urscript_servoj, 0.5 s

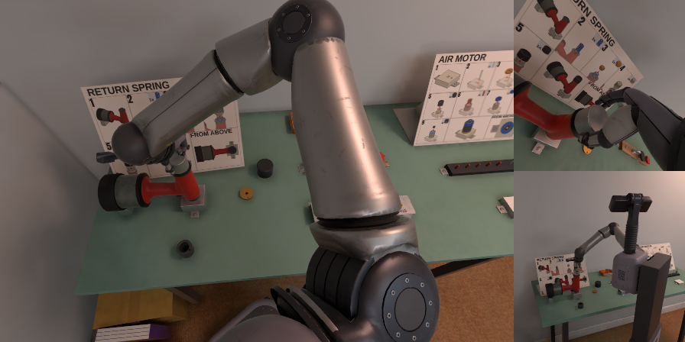R joints 122 25 46 109 77 74 -55, 509 -104 222, -1 0 -100, 72 -70 -1, 54, tips 13 6 104, 20 72 105, 5 73 105, -8 34 55. Torso joints 836. Base. Head -37 57. Camera 107 -43 716, 44 -33 -84, -60 -80 0
servoj([2.1366, 0.4387, 0.8025, 1.8960, 1.3465, 1.2898, -0.9665])
rq_move(85)
set_thumb([0.013, 0.006, 0.104])
set_index([0.020, 0.072, 0.105])
set_middle([0.005, 0.073, 0.105])
set_ring([-0.008, 0.034, 0.055])
set_torso([0.836])
set_base([0.000, 0.000, 0.0000])
set_head([-0.6479, 0.9898])

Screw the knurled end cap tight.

servoj([2.2574, 0.7471, 0.6371, 2.0184, 1.2226, 0.5669, -2.0578])
rq_move(117)
set_thumb([0.013, 0.012, 0.104])
set_index([0.020, 0.067, 0.105])
set_middle([0.005, 0.068, 0.105])
set_base([0.000, 0.000, -0.0002])
set_head([-0.6456, 0.9886])
